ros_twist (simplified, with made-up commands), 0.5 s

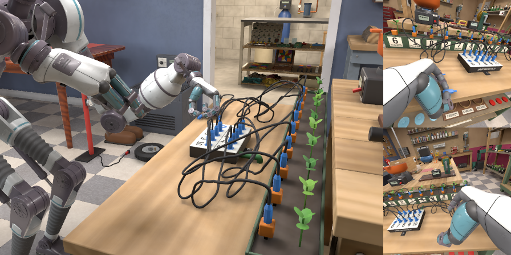R 702 -296 196, 17 62 -76, 97 -25 1, 50, tips 21 9 154, 21 106 155, 9 55 93. L 700 206 0, 2 -64 -77, -100 -2 0, 0, tips 25 -41 133, 28 -68 135, 9 -54 87. Base. Camera 1085 -856 409, -35 86 -37, 93 37 0

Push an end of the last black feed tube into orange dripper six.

right_twist: {linear: {x: 0.000, y: 0.000, z: 0.000}, angular: {x: 0.00, y: 0.00, z: 0.00}}
right_gripper: {position: 0.050}
right_thumb: {thumb_x: 0.000, thumb_y: 0.000, thumb_z: 0.000}
right_index: {index_x: 0.000, index_y: 0.000, index_z: 0.000}
right_middle: {middle_x: 0.000, middle_y: 0.000, middle_z: 0.000}
left_twist: {linear: {x: 0.000, y: 0.000, z: 0.041}, angular: {x: 0.00, y: 0.00, z: 0.00}}
left_gripper: {position: 0.000}
left_thumb: {thumb_x: -0.001, thumb_y: 0.013, thumb_z: 0.005}
left_index: {index_x: -0.002, index_y: -0.009, index_z: 0.006}
left_middle: {middle_x: 0.000, middle_y: 0.000, middle_z: -0.010}
cmd_vel: {linear: {x: 0.000, y: 0.000}, angular: {z: 0.000}}
